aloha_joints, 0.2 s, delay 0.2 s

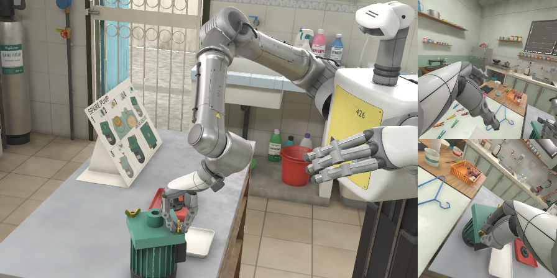R joints 118 17 -115 87 -91 69 -56, 589 57 172, 0 1 -100, 84 -54 0, 9, tips 16 36 135, 25 60 135, 8 61 135, -10 45 62. L joints 13 62 56 123 -97 90 -125, 434 415 490, 53 -57 -62, -84 -43 -32, 104, tips 9 10 133, 25 -112 135, 7 -113 135, -11 -113 131. Torso joints 740. Base. Camera 855 1054 818, -29 -88 -38, -96 29 6
[0.219, 1.091, 0.981, 2.145, -1.688, 1.571, -2.179, 1.00, 0.009, 0.010, 0.133, 0.025, -0.112, 0.135, 0.007, -0.113, 0.135, -0.011, -0.113, 0.131, 2.065, 0.293, -2.006, 1.510, -1.591, 1.200, -0.975, 0.08, 0.016, 0.036, 0.135, 0.025, 0.060, 0.135, 0.008, 0.061, 0.135, -0.010, 0.045, 0.062, 0.740, 0.000, 0.000, 0.000]

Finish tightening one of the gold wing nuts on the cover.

[0.219, 1.091, 0.983, 2.149, -1.686, 1.572, -2.175, 1.00, 0.009, 0.010, 0.133, 0.025, -0.112, 0.135, 0.007, -0.113, 0.135, -0.011, -0.113, 0.131, 1.985, 0.160, -2.016, 1.158, -1.248, 1.560, -0.614, 0.00, 0.019, 0.060, 0.126, 0.024, 0.051, 0.132, 0.006, 0.051, 0.130, -0.011, 0.046, 0.061, 0.740, 0.000, 0.000, 0.000]
